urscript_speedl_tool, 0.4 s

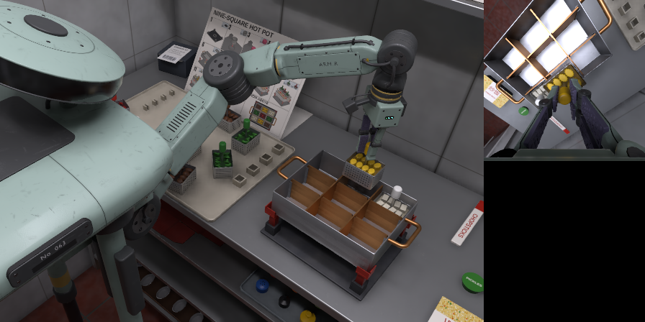R 317 686 824, 0 100 0, -14 -1 99, 18. Base. Camera 945, 3 66 75, 100 -4 0

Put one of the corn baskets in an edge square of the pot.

speedl(in_tool([-0.005, 0.002, 0.026, 0.01, 0.02, -0.02]), a=5)
rq_move(234)
set_base([0.000, 0.000, 0.000])
